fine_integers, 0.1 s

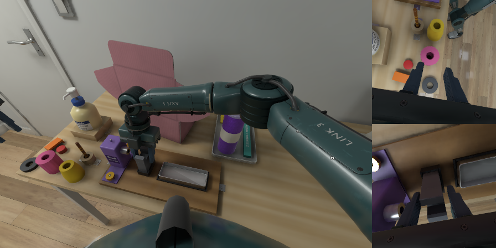R 420 121 87, -15 4 -99, -28 -96 0, 46. L 458 513 182, -18 -45 -88, -93 36 1, 37. Base. Head -3 44. Camera 111 -4 535, 71 -3 -70, -5 -100 0
42002,12123,8689,-30779,4394,2492,4649,45774,51252,18162,15241,-22233,3859,3685,0,0,0,-488,7735

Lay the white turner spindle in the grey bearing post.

42052,12065,9446,-30778,4395,2490,4649,45772,51249,18164,15240,-22234,3859,3685,-12,6,1,-480,7735
